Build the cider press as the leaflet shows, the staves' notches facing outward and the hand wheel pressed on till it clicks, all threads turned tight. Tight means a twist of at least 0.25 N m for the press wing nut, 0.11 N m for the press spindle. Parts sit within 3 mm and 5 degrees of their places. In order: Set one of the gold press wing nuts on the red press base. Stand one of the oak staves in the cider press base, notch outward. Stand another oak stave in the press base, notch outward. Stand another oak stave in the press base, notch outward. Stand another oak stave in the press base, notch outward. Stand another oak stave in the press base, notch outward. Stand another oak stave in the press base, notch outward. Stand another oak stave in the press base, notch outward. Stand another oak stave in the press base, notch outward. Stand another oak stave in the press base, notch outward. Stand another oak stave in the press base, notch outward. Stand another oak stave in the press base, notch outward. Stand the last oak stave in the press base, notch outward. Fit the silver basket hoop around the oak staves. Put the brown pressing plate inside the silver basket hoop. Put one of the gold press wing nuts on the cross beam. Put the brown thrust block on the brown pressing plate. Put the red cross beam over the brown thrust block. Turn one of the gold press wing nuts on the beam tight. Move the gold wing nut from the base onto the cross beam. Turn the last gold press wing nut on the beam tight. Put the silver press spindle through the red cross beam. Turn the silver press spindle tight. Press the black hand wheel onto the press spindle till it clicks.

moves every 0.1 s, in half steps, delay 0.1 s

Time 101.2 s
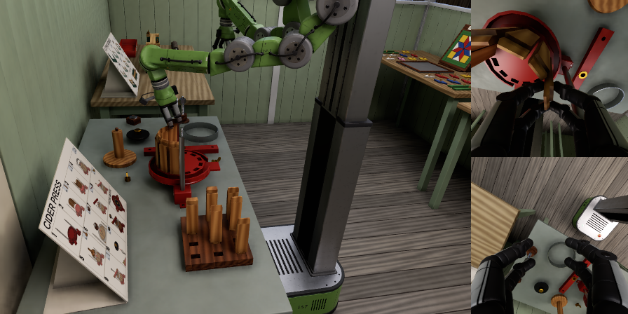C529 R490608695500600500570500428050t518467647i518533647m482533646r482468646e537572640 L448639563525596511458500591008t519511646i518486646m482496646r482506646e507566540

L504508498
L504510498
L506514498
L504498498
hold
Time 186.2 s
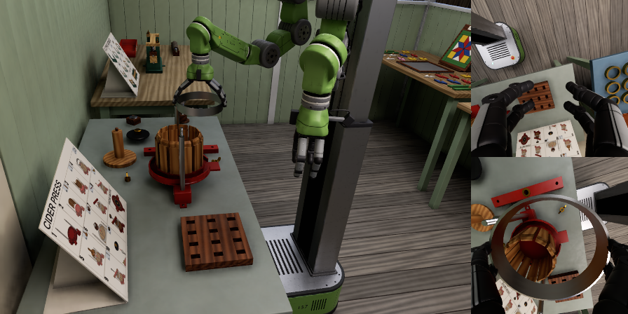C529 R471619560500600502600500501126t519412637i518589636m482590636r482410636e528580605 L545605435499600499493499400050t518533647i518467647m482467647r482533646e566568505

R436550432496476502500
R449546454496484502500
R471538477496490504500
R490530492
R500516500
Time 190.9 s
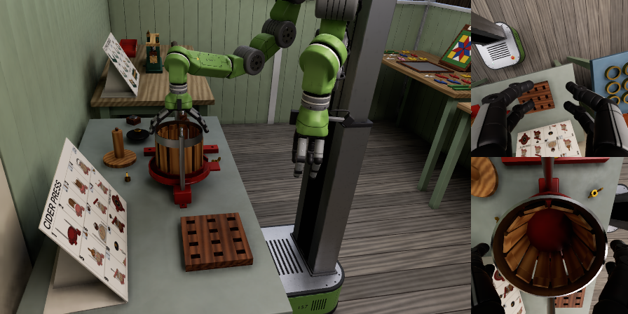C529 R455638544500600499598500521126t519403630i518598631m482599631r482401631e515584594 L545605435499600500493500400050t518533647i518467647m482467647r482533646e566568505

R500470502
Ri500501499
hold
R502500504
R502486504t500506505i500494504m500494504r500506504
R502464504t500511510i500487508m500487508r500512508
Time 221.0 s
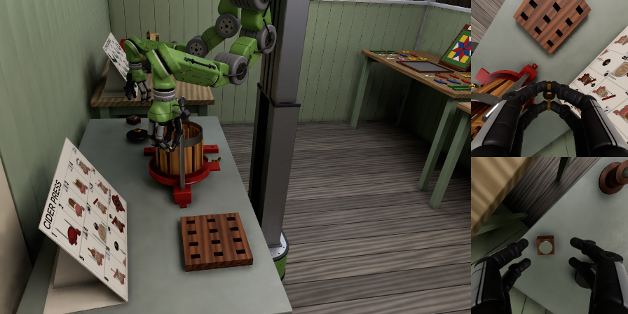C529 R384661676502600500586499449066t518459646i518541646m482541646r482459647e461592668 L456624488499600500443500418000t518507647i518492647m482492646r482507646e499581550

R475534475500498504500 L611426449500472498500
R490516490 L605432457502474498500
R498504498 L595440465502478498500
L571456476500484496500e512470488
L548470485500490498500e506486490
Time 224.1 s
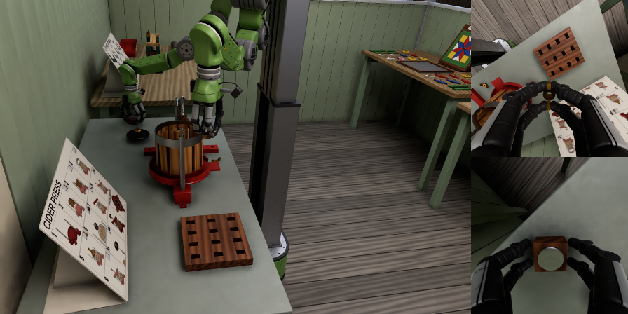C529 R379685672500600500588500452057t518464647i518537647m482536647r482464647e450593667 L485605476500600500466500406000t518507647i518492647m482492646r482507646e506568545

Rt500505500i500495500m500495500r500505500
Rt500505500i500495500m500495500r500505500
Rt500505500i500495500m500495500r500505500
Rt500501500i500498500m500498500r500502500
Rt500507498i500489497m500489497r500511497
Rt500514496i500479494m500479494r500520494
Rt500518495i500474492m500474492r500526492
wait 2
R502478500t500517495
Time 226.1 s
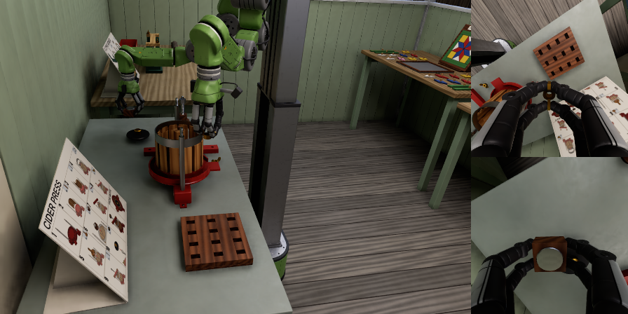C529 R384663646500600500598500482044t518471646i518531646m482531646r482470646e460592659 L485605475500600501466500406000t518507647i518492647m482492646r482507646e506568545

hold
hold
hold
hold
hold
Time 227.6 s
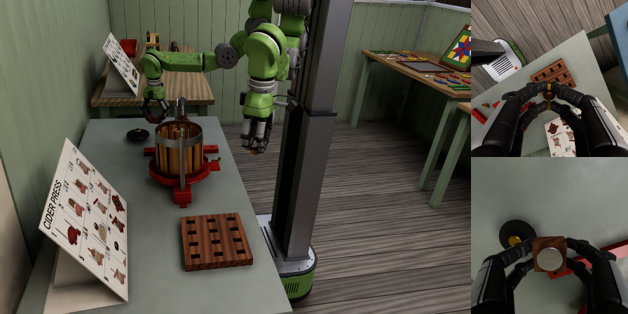C529 R420661624500600500599500485044t518471646i518531646m482531646r482470646e493592640 L521605455500600501465500406000t518507647i518492647m482492646r482507646e538568527

B457539498
B464532499
B472525500
B481517500
B490509500
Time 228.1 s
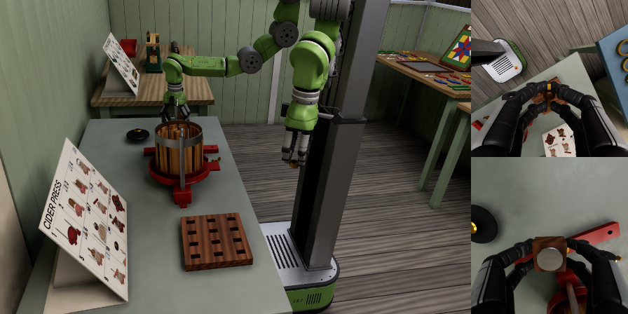C529 R444661611499600501599501484044t518471646i518531646m482531646r482470646e518592625 L543605442499600501465500406000t518507647i518492647m482492646r482507646e563568512

hold
hold
hold
hold
hold
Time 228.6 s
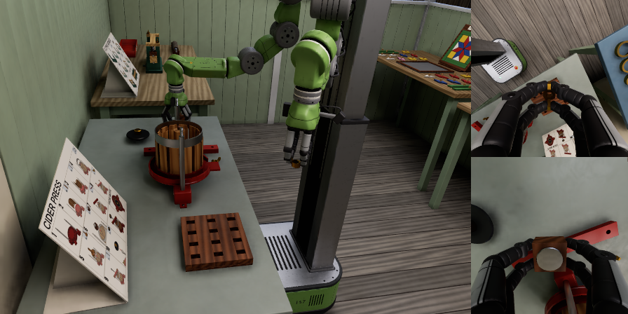C529 R443662611500600500599500484044t518471646i518531646m482531646r482470646e519592624 L542604442500600500465500406000t518507647i518492647m482492646r482507646e564568511

hold
hold
hold
hold
hold
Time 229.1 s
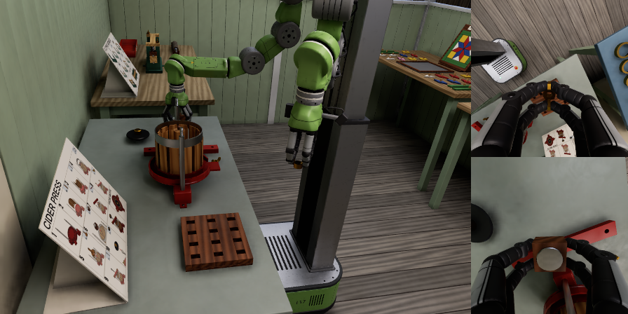C529 R444661611500600500599500484044t518471646i518531646m482531646r482470646e519592624 L543605442500600501465500406000t518507647i518492647m482492646r482507646e564568511

R520482487
R543462471
R567440450500502500500
R582428438
R588420427500498498500
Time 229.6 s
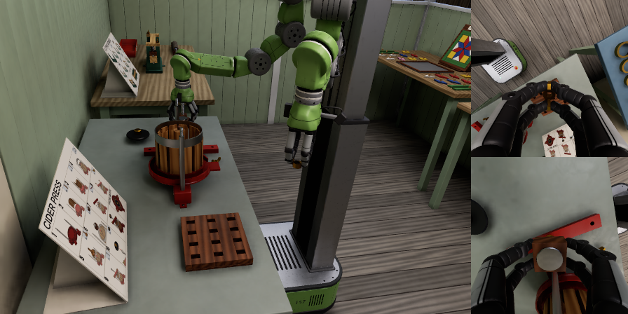C529 R453653604499600500599501484044t518471646i518531646m482531646r482470646e526592624 L543605442500600500465500406000t518507647i518492647m482492646r482507646e564568511

R584420421500496498500
R569420412500492498500
R553422402498486498500
R525430389498480496500
R498440382500476496500
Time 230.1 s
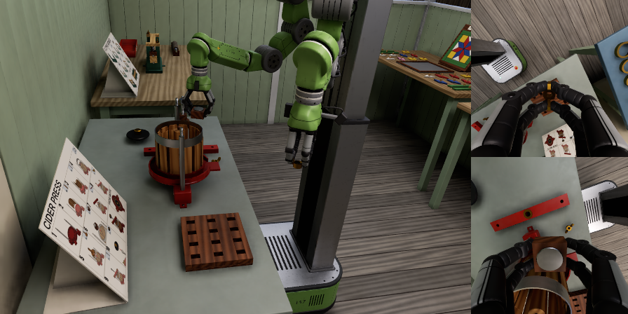C529 R470633581499600500600501491044t518471646i518531646m482531646r482470646e535588621 L543605442500600500465500406000t518507647i518492647m482492646r482507646e564568511

R470452379500474498500
R454464383498474498500
R449474397498476500500
R453480413498478500500
R464490435496482500500
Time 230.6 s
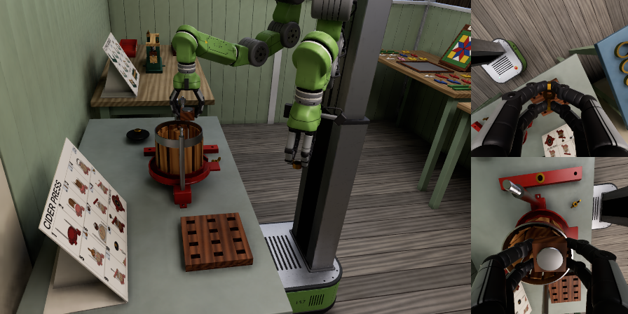C529 R460624552500600501599499513044t518471646i518531646m482531646r482470646e519578603 L543605442500600500465500406000t518507647i518492647m482492646r482507646e564568511

R473498455496488502500
R485512476
R496518492498498502500
R502516502
hold
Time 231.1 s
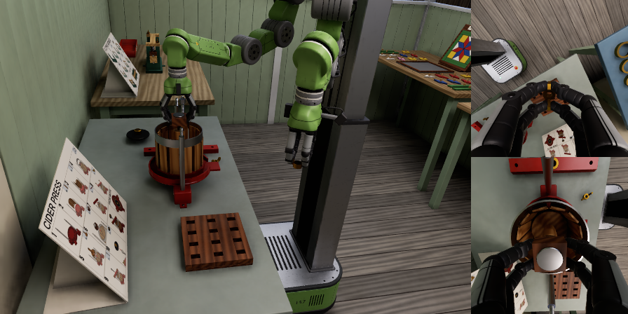C529 R455626544500600500598500520044t518471646i518531646m482531646r482470646e512575595 L543605442500600500465500406000t518507647i518492647m482492646r482507646e564568511

hold
R500498502
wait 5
R502498504500498500500
R502500506
R502504506
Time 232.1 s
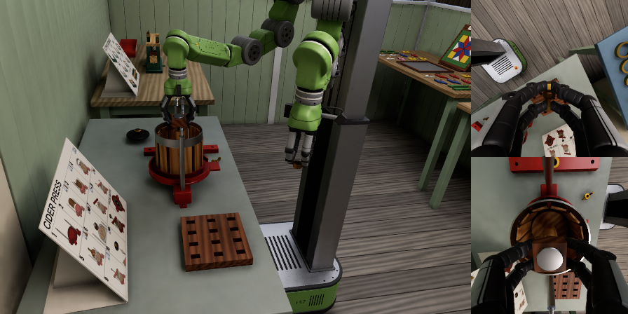C529 R455627544500600500598500521044t518471646i518531646m482531646r482470646e512575595 L543605442500600501465500406000t518507647i518492647m482492646r482507646e564568511

R500504504
R500504504
R502506502
R504510502
R502510502
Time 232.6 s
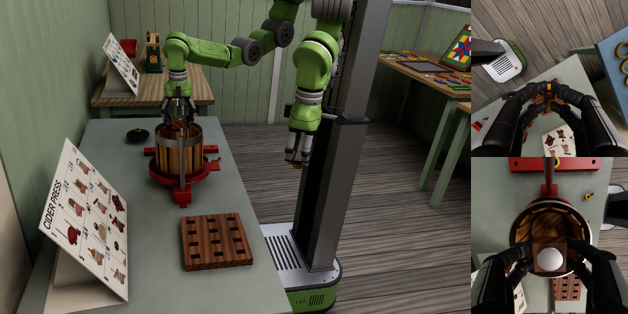C529 R455628544500600500598500521044t518471646i518531646m482531646r482470646e512576595 L543605442500600501465500406000t518507647i518492647m482492646r482507646e564568511

R502508502500500502500
R502508502
R502508504
R502508504
R500506502
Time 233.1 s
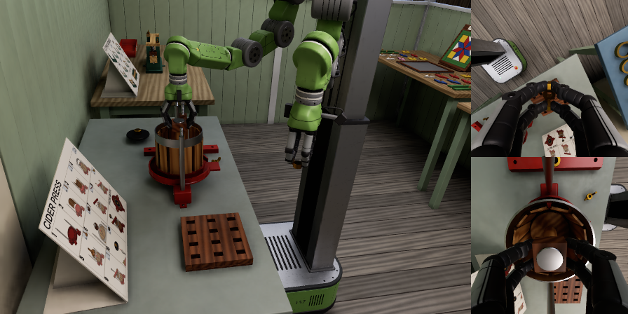C529 R455631544499600500598500521044t518471646i518531646m482531646r482470646e513577596 L543605442500600501465500406000t518507647i518492647m482492646r482507646e564568511

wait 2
R502500504
hold
Rt500509497i500487497m500487497r500513497
Rt500501500i500499500m500499500r500501500
Rt500499500i500501500m500501500r500499500
R502498502t500499500i500501500m500501500r500499500
R502496502t500498500i500502500m500502500r500498500
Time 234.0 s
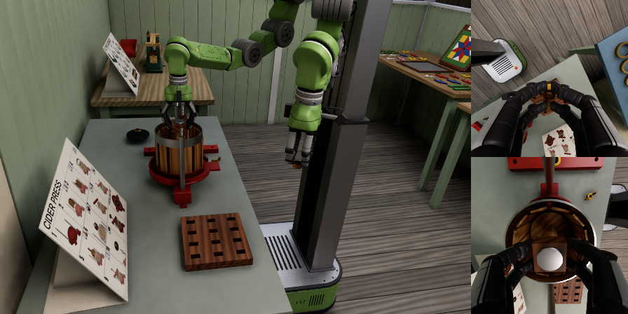C529 R455632544499600500598500521049t518468646i518533646m482533646r482468646e513578596 L543605442500600501465500406000t518507647i518492647m482492646r482507646e564568511

Rt500498500i500502500m500502500r500498500
R502482502t500492500i500508500m500508500r500492500
R502456502i500506500m500506500
R504442506500502500500t500499500i500500501m500501500r500499500
R506446512500504500500i500497500m500497500
R521466533500518498500
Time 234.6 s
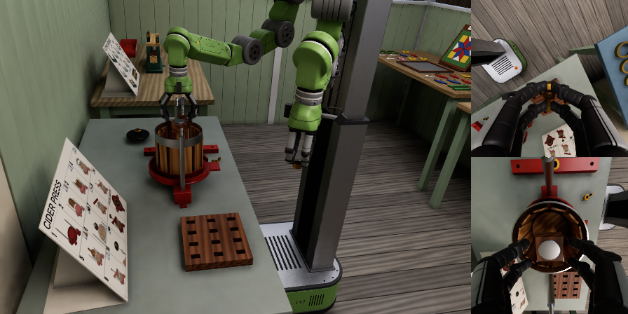C529 R456623545499600500598501520059t518462647i518538647m482538646r482462646e513575595 L543605442500600501465501406000t518507647i518492647m482492646r482507646e564568511

R540484565500538498500
R559510592500556498500
R567534610500568500500
R559560614502576498500
R539580615502578498500
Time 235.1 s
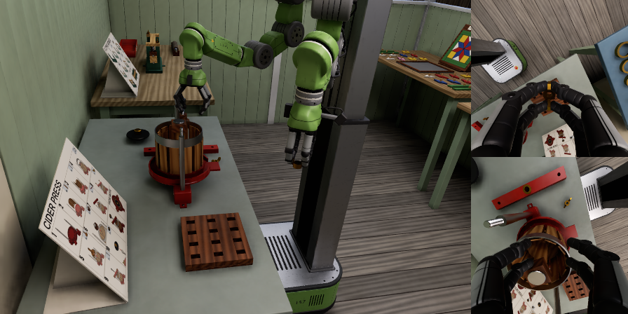C529 R467624564499600499598501478055t518464647i518536646m482536646r482464646e524582608 L543605442500600501465501406000t518507647i518492647m482492646r482507646e564568511

R509596610502578498500
R481602603502574498500
R457602593500572498500
R441600586500570500500
R432594574500566502500
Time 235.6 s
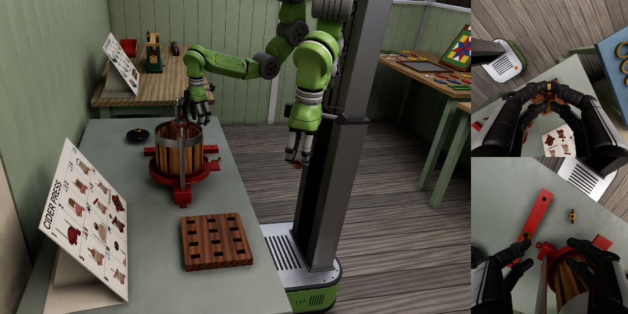C529 R465649590501600500563499422055t518464647i518536646m482535646r482464646e534596622 L543605442500600501465500406000t518507647i518492647m482492646r482507646e564568511

R432586560500560502500
R439570540500550502500
R455548521500536502500
R470528509502522504500
hold
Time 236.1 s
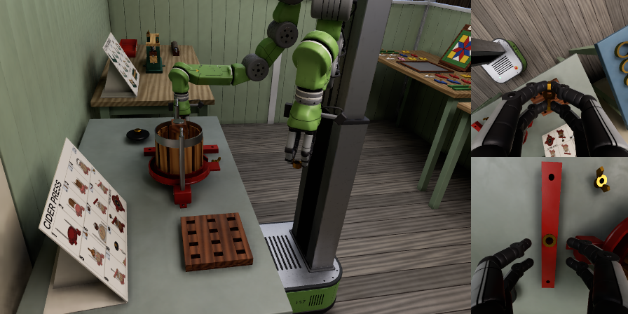C529 R449668601501600500523500403055t518464647i518536646m482535646r482464646e523598622 L543605442500600500465500406000t518507647i518492647m482492646r482507646e564568511

R498502500500502502500
R502498502
R502498502
hold
hold
hold
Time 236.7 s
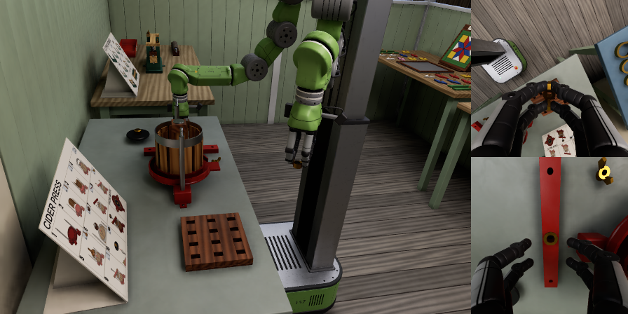C529 R449668601500600500522500402055t518464647i518536646m482535646r482464646e523598622 L543605442500600500465500406000t518507647i518492647m482492646r482507646e564568511

R504524500
R508550498500502500500
R508566500
R504568500
R502558502
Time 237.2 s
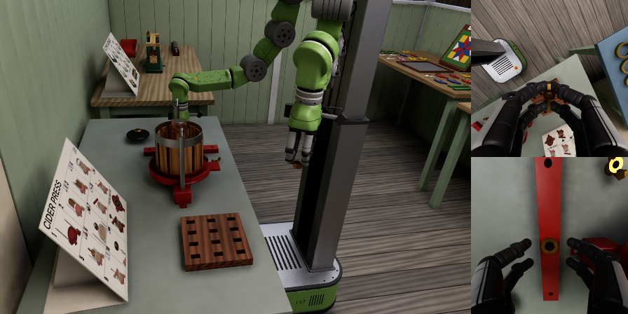C529 R450678600501600500521500402055t518464647i518536646m482535646r482464646e522599621 L543605442500600500465500406000t518507647i518492647m482492646r482507646e564568511

R500546502
R500524502
hold
hold
hold
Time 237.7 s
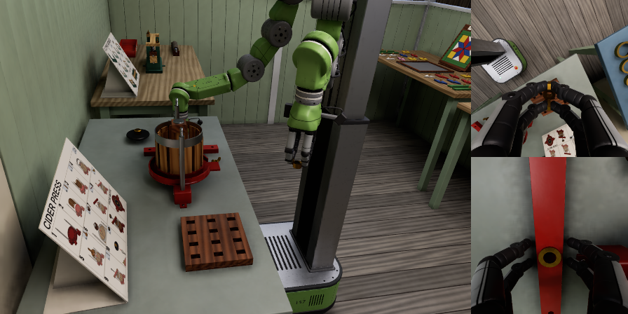C529 R449687600500600500521500402055t518464647i518536646m482535646r482464646e519599621 L543605442500600500465500406000t518507647i518492647m482492646r482507646e564568511

Rt500503500i500497500m500497500r500503500
Rt500505500i500495500m500495500r500505500
Rt500505500r500505500
Rt500505500i500495500m500495500r500505500
Rt500505500i500495500m500495500r500505500
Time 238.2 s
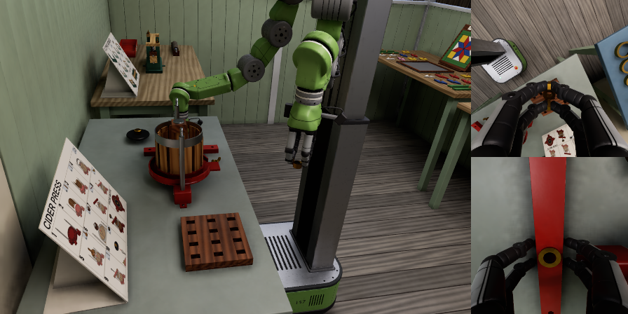C529 R449686600500600500521500402046t518469647i518531646m482531646r482469647e519599621 L543605442500600500465500406000t518507647i518492647m482492646r482507646e564568511

Rt500505500i500495500m500495500r500505500
Rt500505500i500495500m500495500r500505500
Rt500505500i500495500m500495500r500505500
Rt500505498i500493498m500493498r500507498
Rt500516494i500478492m500478492r500522492
Rt500525489i500464484m500464484r500535484
Rt500528488i500461481m500461481r500539481
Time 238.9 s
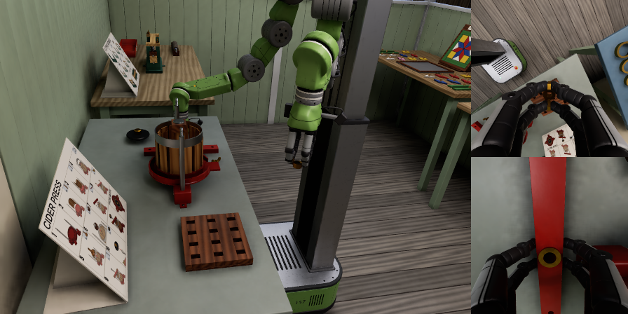C529 R450687600500600500521500402035t518475646i518526646m482526646r482475646e519599621 L543605442500600500465500406000t518507647i518492647m482492646r482507646e564568511

hold
hold
R500472500
R498442500500498502500
R482402499500488502500
R472380495500476500500
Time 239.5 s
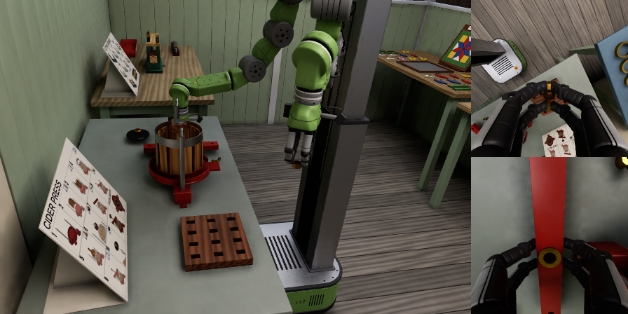C529 R449680600500600500522500402033t518476646i518525646m482525646r482476646e521599621 L543605442500600500465500406000t518507647i518492647m482492646r482507646e564568511

R456358489498464500500
R449358484500454500500
R443358476500446500500
R449364468500442500500
R457364457500438500500
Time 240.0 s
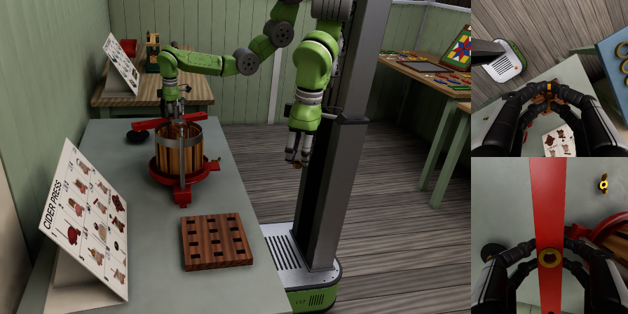C529 R438648596500600500556500417033t518476646i518525646m482525646r482476646e513592619 L543605442500600500465500406000t518507647i518492647m482492646r482507646e564568511

R466366447500434500500
R484372430500432500500
R501382414500430502500
R527404399500430502500
R547422391498434500500
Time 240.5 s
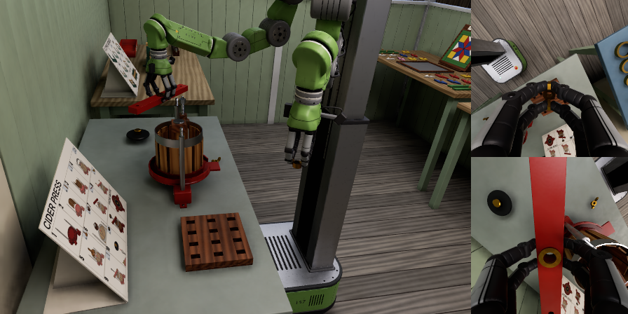C529 R433618579500600500592501462033t518476646i518525646m482525646r482476646e503576610 L543605442500600500465500406000t518507647i518492647m482492646r482507646e564568511

R565446388498440498500
R573462390500446500500
R571478404500454500500e529476459 Le498502498
R566488418498464500500e525484465
R552498438498474500500e517496475
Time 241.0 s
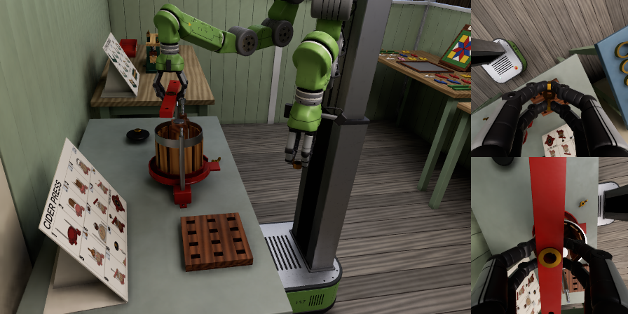C529 R449609552500600501600500509033t518476646i518525646m482525646r482476646e508568598 L543605442500600501465501406000t518507647i518492647m482492646r482507646e564568511

R539506457498482500500e511506482
R521510477498490500500e506508490
R508514494e502508496
R502510502e500504500
Re498500500
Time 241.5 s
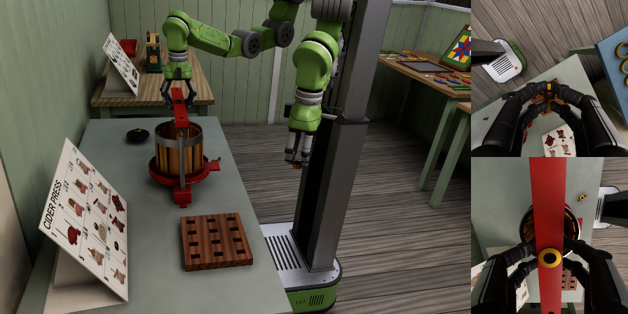C529 R456613544500600500598500521033t518476646i518525646m482525646r482476646e511569594 L543605442500600501465500406000t518507647i518492647m482492646r482507646e564568511

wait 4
R502494504
hold
hold
hold
R502496504
R502498506500498498500
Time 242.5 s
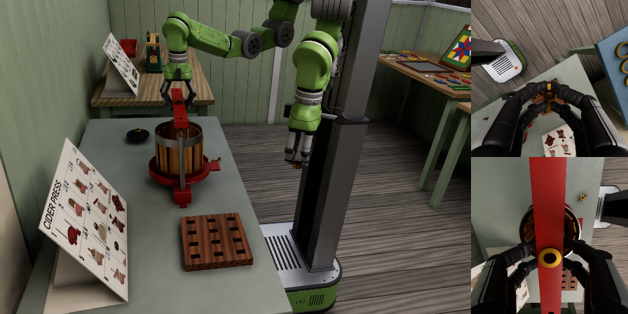C529 R456613544500600500598500520033t518476646i518525646m482525646r482476646e512569594 L543605442500600501465500406000t518507647i518492647m482492646r482507646e564568511

R500500506
R500500504
R502502504
R504502502
R504504502
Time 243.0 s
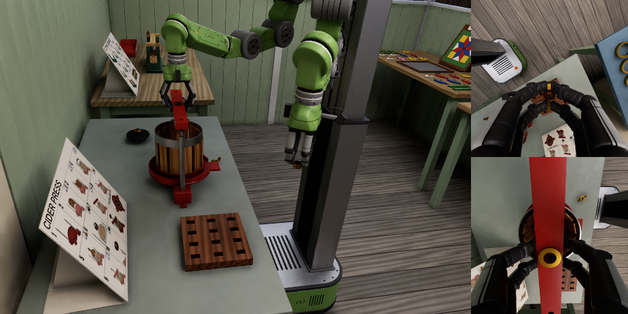C529 R455615544501600500598499521033t518476646i518525646m482525646r482476646e511570595 L543605442500600501465500406000t518507647i518492647m482492646r482507646e564568511

R502504502
R502506504
R502506504
R502506504
R502506504
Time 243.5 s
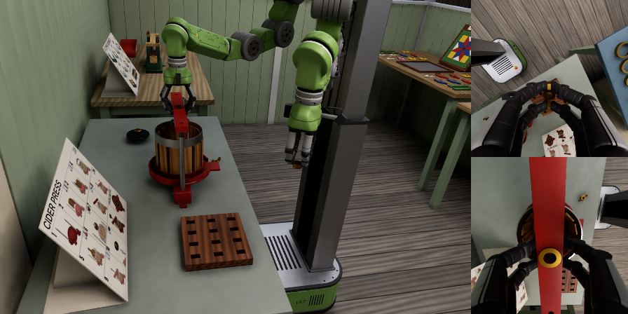C529 R455618544501600500598499521033t518476646i518525646m482525646r482476646e512572595 L543605442500600501465501406000t518507647i518492647m482492646r482507646e564568511

R502506504
R502506504
R502506504
R502506504
R502506504
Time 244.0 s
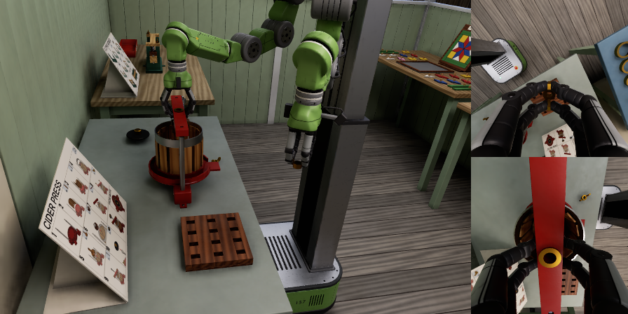C529 R455621544501600500598499521033t518476646i518525646m482525646r482476646e512573595 L543605442500600501465500406000t518507647i518492647m482492646r482507646e564568511

R502506504
R502502504
R502498504
hold
hold
R502500504t500514495i500479493m500479493r500520493 L476502513500494500500
